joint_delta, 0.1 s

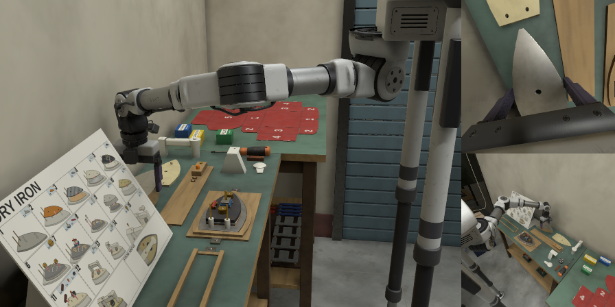R joints -44 96 106 81 81 75 57, 828 55 863, 0 0 -100, -100 4 0, 96. Torso joints 668. Base. Camera 361 1179 1399, 18 -92 -36, -98 -18 -3

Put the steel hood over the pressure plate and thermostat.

R427538487633498496440491 B500500500
